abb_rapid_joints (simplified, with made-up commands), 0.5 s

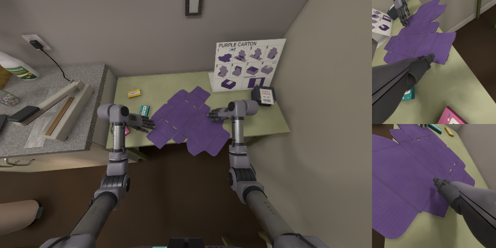R joints 26 1 83 21 -95 -51, 551 -237 793, -13 -19 -97, 56 80 -23, 30, tips 56 104 74, 30 143 97, 5 153 102, -20 145 98, -44 119 89. L joints 22 11 91 32 -106 -69, 502 304 799, -5 27 -96, -23 93 28, 29, tips 56 -104 74, 30 -143 97, 5 -153 102, -20 -145 97, -44 -119 89. Torso joints 421. Base. Head 0 66. Camera 220 0 1511, 41 0 -91, 0 -100 0
T_ROB_R: MoveAbsJ [26.5,1.4,83.4,20.6,-95.3,-51.0], v10, fine, tool0;
T_ROB_R: g_MoveTo 29.5;
T_ROB_R: Set_thumb [55.6,103.8,74.5];
T_ROB_R: Set_index [30.3,143.3,96.9];
T_ROB_R: Set_middle [5.0,153.3,102.0];
T_ROB_R: Set_ring [-20.1,144.7,97.5];
T_ROB_R: Set_little [-43.6,119.4,88.9];
T_ROB_L: MoveAbsJ [22.2,10.8,90.9,31.8,-105.7,-69.5], v10, fine, tool0;
T_ROB_L: g_MoveTo 29.4;
T_ROB_L: Set_thumb [55.7,-103.8,74.5];
T_ROB_L: Set_index [30.3,-143.2,97.0];
T_ROB_L: Set_middle [5.0,-153.1,102.4];
T_ROB_L: Set_ring [-20.1,-145.1,97.5];
T_ROB_L: Set_little [-43.6,-119.3,88.9];
Set_torso [421.2];
Set_base [0.0,0.0,0.0];
Set_head [0.0,65.9];

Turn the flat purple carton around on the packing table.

T_ROB_R: MoveAbsJ [28.3,2.4,80.5,21.2,-95.0,-51.9], v30, fine, tool0;
T_ROB_R: g_MoveTo 27.9;
T_ROB_R: Set_thumb [55.3,103.9,74.5];
T_ROB_R: Set_index [30.1,142.7,97.0];
T_ROB_R: Set_middle [5.0,150.5,105.0];
T_ROB_R: Set_ring [-20.1,144.2,97.8];
T_ROB_R: Set_little [-44.0,122.0,85.0];
T_ROB_L: MoveAbsJ [7.9,11.8,108.1,38.8,-104.6,-57.9], v200, fine, tool0;
T_ROB_L: g_MoveTo 29.3;
T_ROB_L: Set_thumb [55.4,-103.8,74.4];
T_ROB_L: Set_index [30.1,-142.7,97.0];
T_ROB_L: Set_middle [5.0,-153.1,102.2];
T_ROB_L: Set_little [-44.0,-122.0,85.0];
